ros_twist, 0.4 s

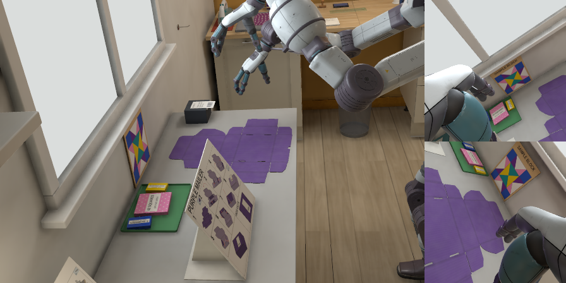R 776 -173 1042, 6 -19 -98, 84 55 -6, 119, tips 21 -14 152, 30 130 154, 6 130 154. L 780 249 1363, 0 0 -100, -100 0 0, 119, tips 22 14 152, 30 -130 154, 6 -130 154. Base. Camera 580 1923 1941, 17 -86 -48, -98 -13 -11

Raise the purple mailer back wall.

right_twist: {linear: {x: -0.052, y: -0.017, z: -0.058}, angular: {x: 0.09, y: 0.45, z: -0.41}}
right_gripper: {position: 0.119}
right_thumb: {thumb_x: 0.000, thumb_y: 0.000, thumb_z: 0.000}
right_index: {index_x: 0.000, index_y: 0.000, index_z: 0.000}
right_middle: {middle_x: 0.000, middle_y: 0.000, middle_z: 0.000}
left_twist: {linear: {x: 0.000, y: 0.000, z: 0.000}, angular: {x: 0.00, y: 0.00, z: 0.00}}
left_gripper: {position: 0.119}
left_thumb: {thumb_x: 0.000, thumb_y: 0.000, thumb_z: 0.000}
left_index: {index_x: 0.000, index_y: 0.000, index_z: 0.000}
left_middle: {middle_x: 0.000, middle_y: 0.000, middle_z: 0.000}
cmd_vel: {linear: {x: 0.000, y: 0.000}, angular: {z: 0.000}}
